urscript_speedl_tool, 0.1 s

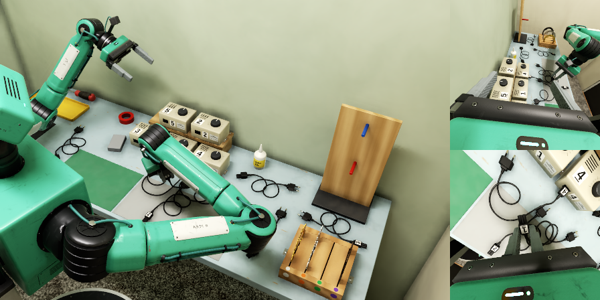R -164 972 941, 8 96 25, 89 -18 43, 19. L -268 741 1215, 79 46 -40, -46 2 -89, 110. Base. Camera 1069, 2 67 74, 100 -2 0

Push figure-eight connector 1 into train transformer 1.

speedl(in_tool([0.157, -0.043, 0.052, 0.17, -0.33, 1.27]), a=5) # right
rq_move(254) # right
speedl(in_tool([0.000, 0.000, 0.000, 0.00, 0.00, 0.00]), a=5) # left
rq_move(0) # left
set_base([0.000, 0.000, 0.00])
